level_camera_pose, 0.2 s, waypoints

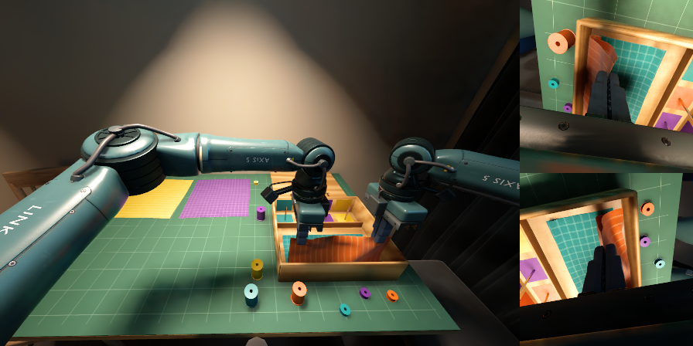R 288 349 281, 0 100 -9, 6 -9 -99, 2. L 100 350 277, 0 100 -10, 4 10 99, 2. Base. Head -1 31. Camera 1258, 0 52 86, 100 0 0
R572587320500600491506491401002 L525587319500600490504510599002 B500500500 E500500

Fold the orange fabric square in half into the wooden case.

R572590324501599487504487401000 L525590323500599486501514599000
